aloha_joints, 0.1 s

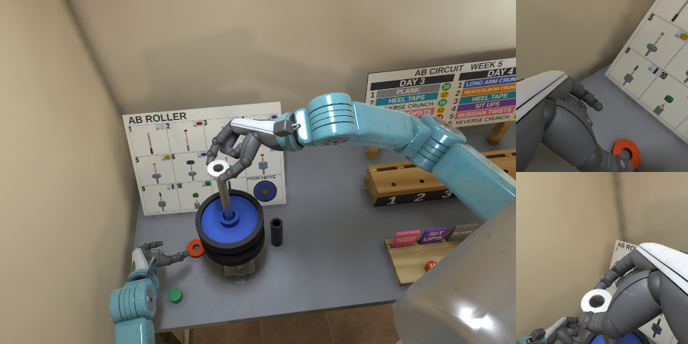R joints 90 16 -56 103 53 -72 98, 536 85 1190, 3 78 -62, 100 -4 0, 19, tips 18 23 124, 18 69 125, 7 45 63. L joints 38 38 -27 92 49 -51 74, 620 222 888, 23 -77 -60, -85 -46 25, 52, tips 15 -1 124, 15 -92 125, 6 -43 74. Torso joints 282. Base. Camera 140 232 1683, 54 -32 -78, -56 -83 -5
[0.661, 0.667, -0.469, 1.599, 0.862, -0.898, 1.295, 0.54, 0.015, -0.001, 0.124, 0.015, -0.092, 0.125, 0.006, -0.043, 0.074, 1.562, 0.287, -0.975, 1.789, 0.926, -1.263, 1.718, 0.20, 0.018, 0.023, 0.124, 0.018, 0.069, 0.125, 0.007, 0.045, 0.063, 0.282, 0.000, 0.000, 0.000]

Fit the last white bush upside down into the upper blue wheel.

[0.699, 0.677, -0.513, 1.522, 0.984, -0.831, 1.060, 0.54, 0.015, -0.002, 0.125, 0.015, -0.092, 0.125, 0.006, -0.043, 0.074, 1.530, 0.297, -0.985, 1.809, 0.900, -1.247, 1.723, 0.05, 0.020, 0.049, 0.116, 0.019, 0.043, 0.116, 0.007, 0.045, 0.063, 0.282, 0.000, 0.000, 0.000]
